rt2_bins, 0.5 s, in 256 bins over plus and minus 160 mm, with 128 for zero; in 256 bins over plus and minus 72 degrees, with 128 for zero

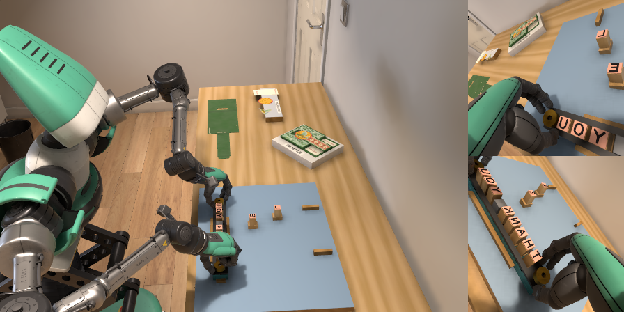R 479 -187 59, 4 3 -100, 86 50 5, 33, tips 14 23 125, 24 70 125, 6 71 125, -10 41 64, -21 39 59. L 477 64 60, 4 3 -100, -70 -71 -5, 33, tips 15 -23 124, 24 -71 125, 6 -71 125, -10 -40 66, -22 -40 58. Base. Camera 511 -934 899, 2 83 -56, 100 -4 -3

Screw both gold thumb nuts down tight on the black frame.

0 128 128 128 128 128 128 199 128 130 128 127 121 128 128 121 128 128 128 129 128 128 128 128 128 128 128 128 128 206 128 123 128 127 135 128 128 135 128 128 128 128 129 129 129 128 128 128
